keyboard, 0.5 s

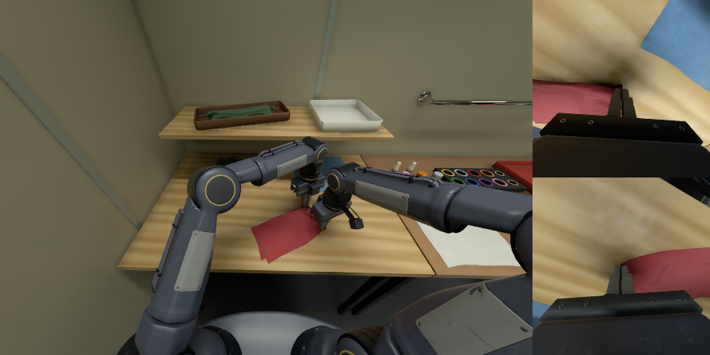R 189 519 338, -3 100 6, -90 0 -43, 2. L 146 518 430, 4 100 -8, 90 0 43, 2. Base. Head 0 42. Camera 549, 0 67 74, 100 0 0

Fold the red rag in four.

R> a4 f14 s2 L> a4 f14 s1
